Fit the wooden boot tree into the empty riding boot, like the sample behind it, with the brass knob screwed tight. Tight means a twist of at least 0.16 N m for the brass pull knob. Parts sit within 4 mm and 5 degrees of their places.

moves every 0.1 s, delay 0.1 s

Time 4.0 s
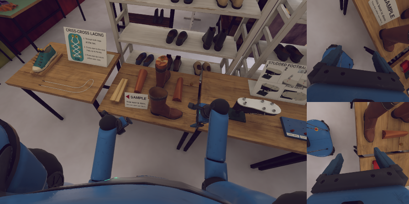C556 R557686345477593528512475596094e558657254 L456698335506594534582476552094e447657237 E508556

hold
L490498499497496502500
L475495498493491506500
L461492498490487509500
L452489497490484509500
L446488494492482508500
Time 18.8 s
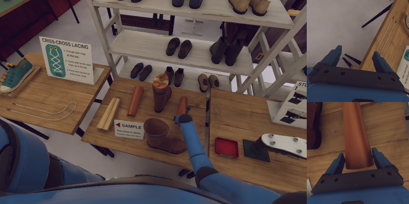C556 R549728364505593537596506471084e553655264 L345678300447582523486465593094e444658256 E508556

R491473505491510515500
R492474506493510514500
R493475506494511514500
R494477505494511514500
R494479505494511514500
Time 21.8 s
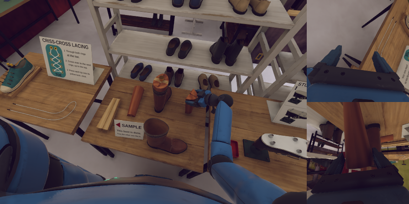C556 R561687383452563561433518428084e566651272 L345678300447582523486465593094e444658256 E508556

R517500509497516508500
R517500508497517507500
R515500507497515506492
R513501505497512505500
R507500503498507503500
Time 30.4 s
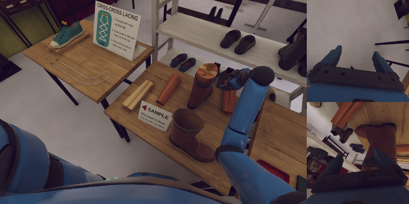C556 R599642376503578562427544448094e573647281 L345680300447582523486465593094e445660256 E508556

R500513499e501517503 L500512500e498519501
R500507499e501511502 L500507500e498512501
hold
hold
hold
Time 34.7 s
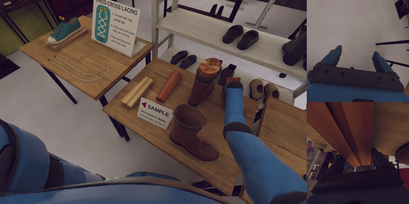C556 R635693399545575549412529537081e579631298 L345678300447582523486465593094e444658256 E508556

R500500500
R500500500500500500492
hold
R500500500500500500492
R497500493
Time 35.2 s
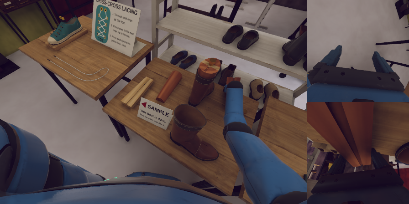C556 R635693399545575549412529537075e579631298 L345679300447582523486465593094e444658256 E508556

R490499480
R484498469500499500500
R481498465500497500500
R481498464500494500500
R481498465500491500500
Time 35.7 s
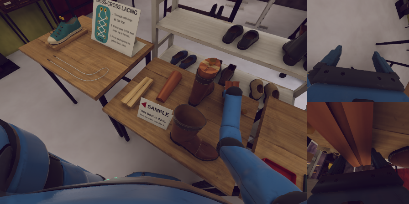C556 R628693386543575550410529534075e572647280 L345678300447582523486465593094e444658256 E508556

R481499466501488500500
R481499465501485500500
R481499466500483500500
R481498466500481499500
R481498468501481499500
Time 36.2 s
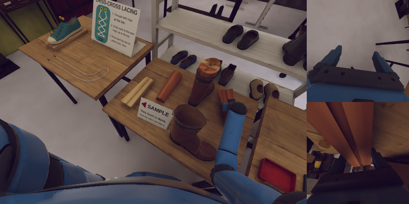C556 R617693366527575560404528508075e565656258 L345678300447582523486465593094e444658256 E508556

R482499469501481500500
R483498470500481500500
R484498471500481500500
R484499472501481500500
R484499473501481500500
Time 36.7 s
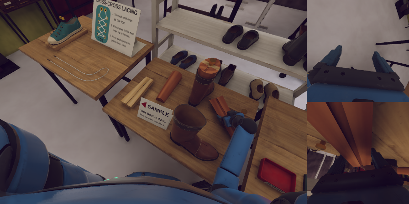C556 R607693349504575566408528473075e559658244 L345678300447582523486465593094e444658256 E508556

R486499475500483500500
R488498478500484500500
R491498484501488500500
R495499492500494500500
hold
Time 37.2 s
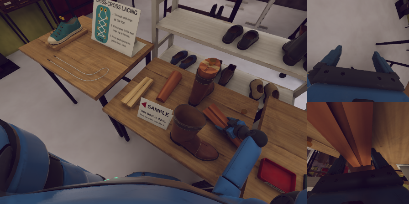C556 R600693338486575565419529449075e557659240 L345678300447582523486465593094e444658256 E508556

hold
hold
hold
R500499499501500500519
hold
hold
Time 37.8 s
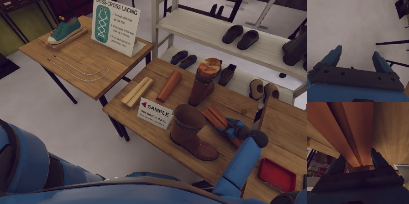C556 R600693338485575565419529448075e557659240 L345678300447582523486465593094e444658256 E508556

hold
hold
hold
R500495500
R500486500
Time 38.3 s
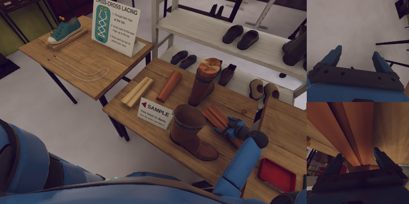C556 R600692338485575565419529449094e557659240 L345679300447582523486465593094e444658256 E508556

R500477500
R500473500
R500472500
R500472500
R500479501
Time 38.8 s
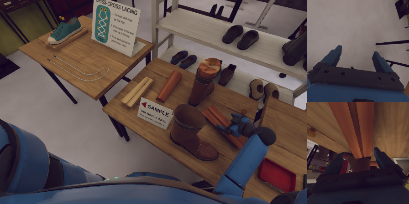C556 R600679337486575565419529449094e559658242 L345679300447582523486465593094e444658256 E508556

R500491501
R500498500
hold
hold
R500499500 L500498500
R500495500e500495500 L500494500e500495500
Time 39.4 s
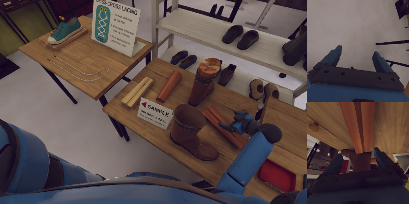C556 R600675338485575565419529449094e559658243 L345678300448582523486465593094e444658256 E508556

R500489500e500488500 L500489500e501488500
R500483500e500482500 L500483500e501482500
R500479499e500480501 L500479499e500480500
R500474500e501480502 L500475499e498480501
R500475500e502480502 L500475500e498480501
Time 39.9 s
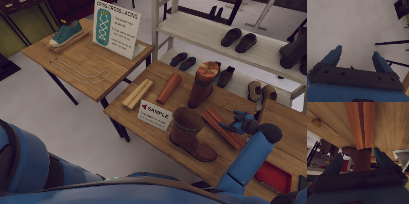C556 R600674338485575565419529449094e560657243 L345678300448582523486465593094e444657256 E508556

R500478500e501480501 L500478500e499480500
R500480500e500480500 L500480500e500480500
R500481500e500480500 L500481500e500480500
R500481500e500480500 L500481500e500480500
R500479500e500480500 L500480500e500480500
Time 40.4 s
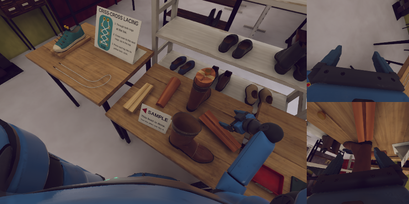C556 R600673338485575565419529449094e560657244 L345677300448582523486465593094e443657256 E508556

R500479500e500480501 L500479500e500480500
R500481500e500480500 L500480500e500480500
R500481500e500480500 L500481500e501480500
R500480500e500480500 L500480500e500480500
R500480500e500480500 L500480500e500480500
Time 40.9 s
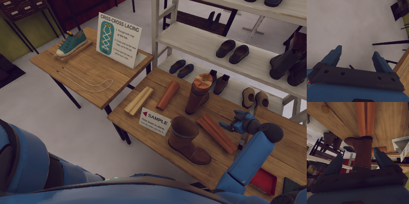C556 R600673338485575565419529449094e560657244 L345677300447582523486465593094e443657256 E508556

R500480500e500480500 L500480500e500480500
R500480500e500480500 L500481500e500480500
R500481500e500480500 L500481500e500480500
R500483500e499480499 L500483500e501480499
R500488500e499483498 L500488500e502482499
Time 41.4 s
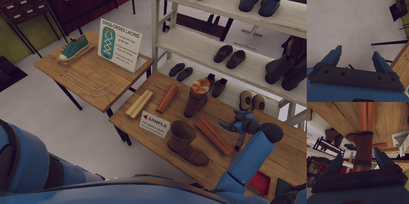C556 R600674338485575565419529449094e560658243 L345677300448582523486465593094e444658256 E508556

Re499491499 L500494500e502491499
R500499499
hold
L500499500
hold
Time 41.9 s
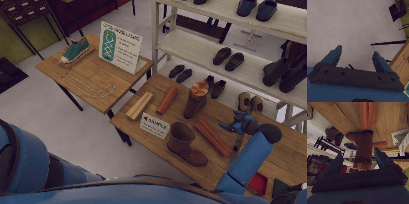C556 R600675338485575565419529449094e559658243 L345678300447582523486465593094e444658256 E508556

R500500500
R497509503497501499500
R492522508493503497500
R489533512489504494500
R486541514487504493500
R485546515486505491500
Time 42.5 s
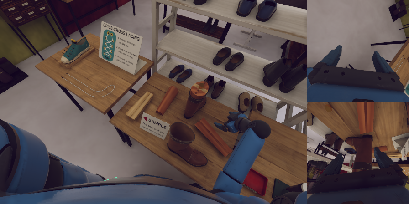C556 R597686342493583555419527449094e559658245 L345678300447582523486465593094e444658256 E508556

R484549515484505490500
R483547514484505490500
R484543513486505490500
R486537510488504491500
R488530508489503492500
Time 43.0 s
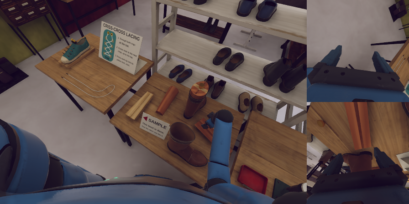C556 R587714350515595528419528448094e559657256 L345678300447582523486465593094e444658256 E508556

R492519505493502494500
R496507502
R499501500
R500500499
hold
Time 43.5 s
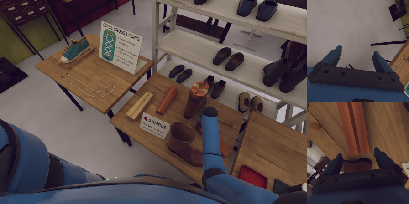C556 R585719352521596521420529448094e559656261 L345678300447582523486465593094e444658256 E508556

R500500500499500500500
hold
hold
R501508501
R504519503501500500500
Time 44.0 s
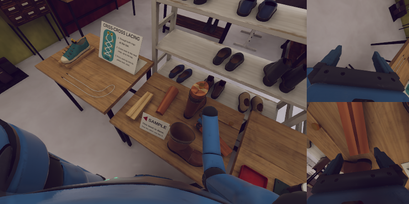C556 R585720352521596521420528448094e559655261 L345678300447582523486465593094e444658256 E508556

R505524505
R505524505
R505522505
R504519505
R504516504
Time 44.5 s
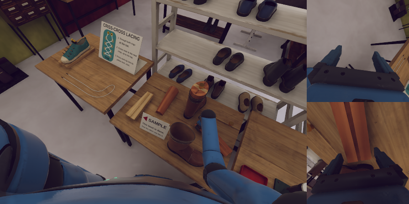C556 R588733354521596521420529448094e561654267 L345678300447582523486465593094e444658256 E508556

R503515503
R502510502
R501504501
hold
R500500500
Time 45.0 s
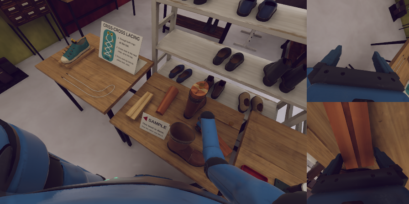C556 R589739356521596521420529448094e562652271 L345678300447582523486465593094e444658256 E508556

hold
hold
R500500499501500500492
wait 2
R500499501
R500499501500500500492
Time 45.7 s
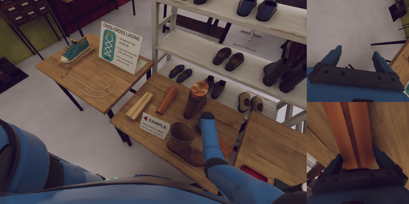C556 R589739355521595522419529448086e562653270 L345678300447582523486465593094e444658256 E508556

R500499500500500500492
hold
hold
R500499500500500500492
R501489499504500502500
R502475498510500506500
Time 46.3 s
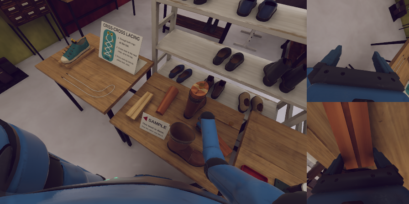C556 R589738355520595523419529449084e561653268 L345678300447582523486465593094e444658256 E508556

R504466495514501508500
R506464495516502507500
R507467496517504505500
R509470497517506502500
R509473498516508500500
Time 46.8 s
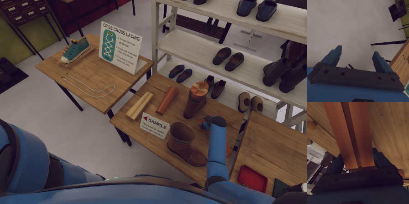C556 R592720354511587548414533461084e559658249 L345678300447582523486465593094e444658256 E508556

R509474498516509500500
R509476496516510500500
R509477495516510499500
R508478494516510499500
R508479493515511499500
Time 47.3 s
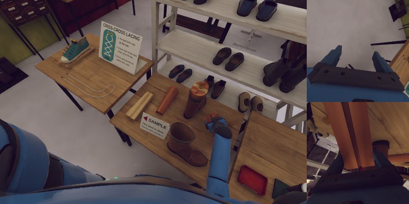C556 R597707351522568569409541489084e554659235 L345678300447582523486465593094e444658256 E508556

R508480492515511499500
R508481492515511499500
R508483490514512499500
R507484488514513499500
R506486487513512499500
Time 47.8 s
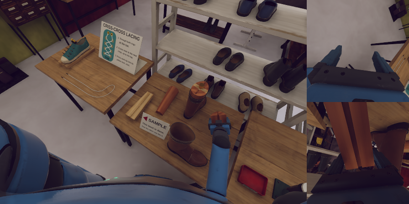C556 R601697346540547579411541521084e550658225 L345678300447582523486465593094e444658256 E508556

R505488488512511499500
R505489488512511499500
R505491487511511500500
R505491486511511500500
R506491483512512499500
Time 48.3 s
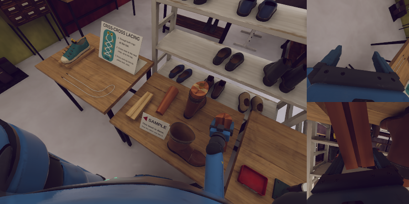C556 R604691339557529577419534547084e550656218 L345678300447582523486465593094e444658256 E508556

R506491480513513499500
R505491478513514500500
R505493476513514500500
R505494475513514500500
R505496474513514500500
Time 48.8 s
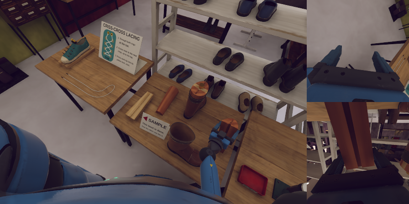C556 R607687327575511565434520573084e551655214 L345678300447582523486465593094e444658256 E508556

R505497474513514501500
R504499475511513501500
R502500478510512501500
R501500485507508500500
R501500494503504500500
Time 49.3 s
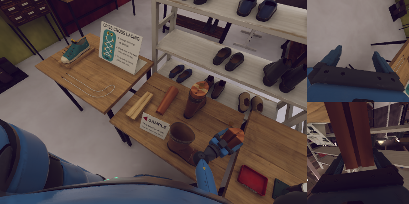C556 R609687314589500546454501589084e554655213 L345678300447582523486465593094e444658256 E508556

hold
R500499500
hold
hold
R500500500500500500510
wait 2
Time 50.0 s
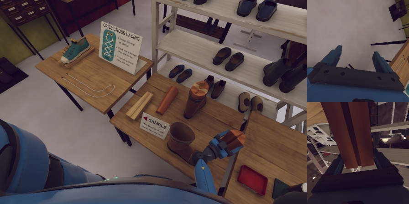C556 R609687314590501545455500590084e554655214 L345678300447582523486465593094e444658256 E508556

hold
hold
R494497496
R486493493
R482485491
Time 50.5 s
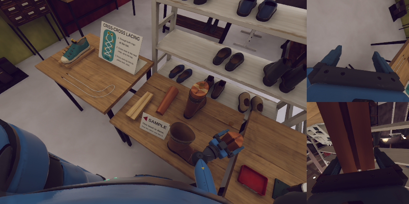C556 R607686313589500545455500589094e556655212 L345678300447582523486465593094e444658256 E508556

R481477490
R484478492502499506500
R489484495505498515500
R493491496508497522500
R495496496510497527500
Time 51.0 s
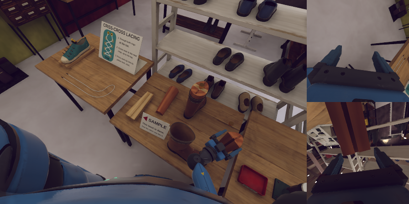C556 R599676309587512547454488588094e561651203 L345678300447582523486465593094e444658256 E508556

R495497495511499528500
R495496494511500528500
R495495493512501528500
R495494492513502528500
R495493491514504526500
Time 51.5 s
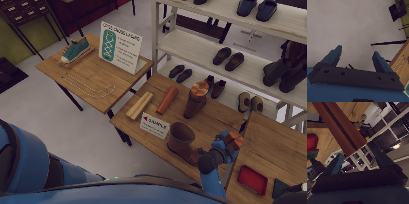C556 R596674305569547555475445579094e555647193 L345678300447582523486465593094e444658256 E508556

R496492489515506525500
R497494492511504517500
R499497497505502507500
hold
hold
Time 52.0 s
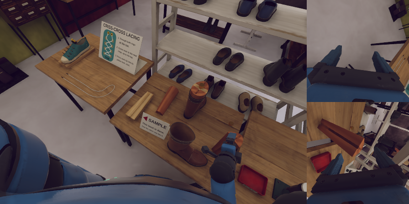C556 R594671302560554559496429570094e548643188 L345678300448582523486465593094e444658256 E508556

hold
hold
R499499499 L500499499
R499494499e500493499 L500494500e500494500
R500486500e499485500 L500486500e500485500
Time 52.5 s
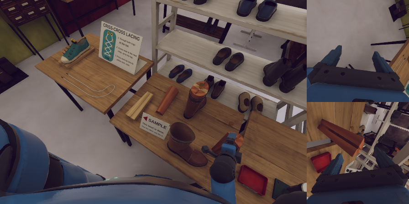C556 R594671302560554559496429570094e548643188 L345678300448582523486465593094e444658256 E508556

R501479500e499480501 L500478500e499480500
R501475500e500480501 L500474500e498479501
R500475500e500480500 L500475500e498480501
R500478500e500480500 L500479500e499480500
R500481500e500480500 L500481500e500480500
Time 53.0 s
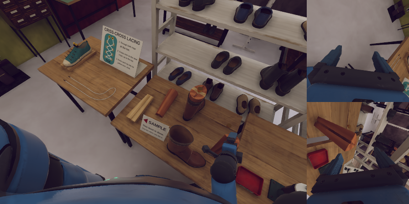C556 R594670302560554559496429570094e547643188 L345677300447582523486465593094e443658256 E508556

R500482500e500480500 L500482500e501480500
R500486500e500480499 L500486500e502480499
Re500488500 Le502488499
hold
hold
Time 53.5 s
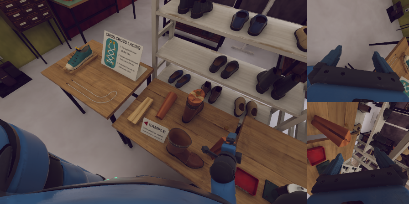C556 R594672302560554559496429570094e547643188 L345679300448582523486465593094e444659256 E508556

hold
hold
R501503512498508505500
R501508523496516510500
R502510528493521512500
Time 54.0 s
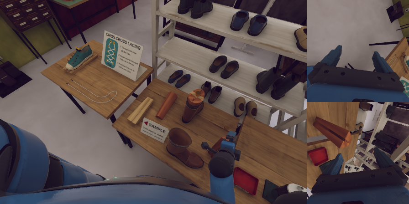C556 R595673307562560550509431572094e552650199 L345679300448582523486465593094e444659257 E508556

R504511526491523514500
R504511521491521518500
R503510514493517522500
R503508508498512525500
R503507504504508527500 L500499498
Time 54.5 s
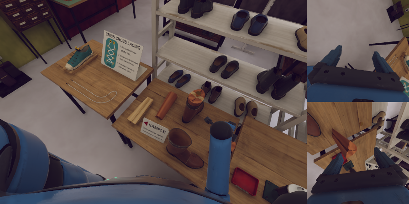C556 R597680316542588521559455567094e554658231 L345679300448582523486465593094e444658255 E508556

R504507503509506527500
R505506504512504526500
R505506504514504525500
R506506503514504525500
R508506502514504525500
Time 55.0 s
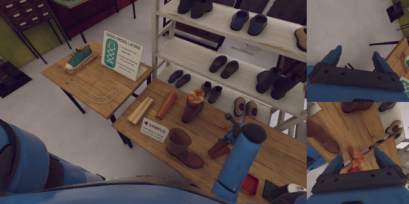C556 R600684318499591541582477553094e553659236 L345678300448582523486465593094e444658256 E508556

R510506501514504524500
R511506499513503521500
R512505499512503518500
R511504499509503515500
R508503498506502511500
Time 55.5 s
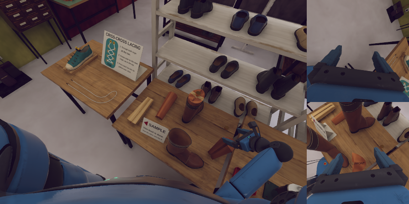C556 R605686318473576559589496545094e557659239 L345678300447582523486465593094e444658256 E508556

R505502499504501506500
hold
R500500500500500501500
hold
hold
